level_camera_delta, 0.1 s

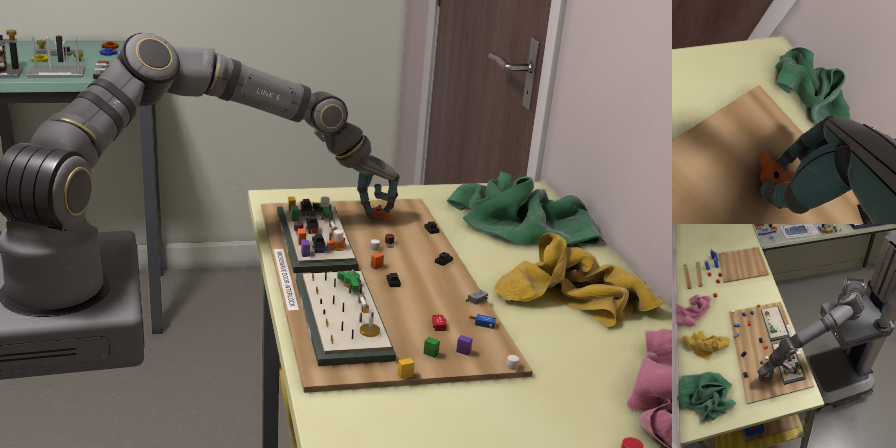R 101 646 1446, 0 100 0, 98 0 18, 9, tips 13 25 104, 12 56 105, 6 36 54. Base. Camera 676, 2 43 90, 100 -4 0

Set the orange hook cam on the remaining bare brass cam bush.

R500475498500492500491t501510498i502491498m500501499 B500500500
